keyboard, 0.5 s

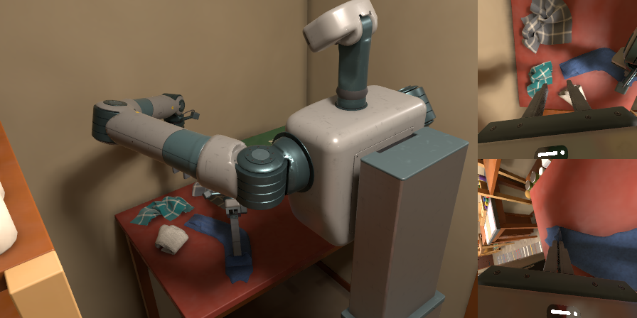R -73 939 1018, 4 73 -69, -4 69 73, 3. L -263 779 1273, -2 100 -2, 73 0 -69, 49. Base. Camera 980, -4 50 86, 100 7 0

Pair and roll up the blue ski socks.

R> f7 w8 k5 l1 x3 L> a6 r8 w4 i1 q7 l1
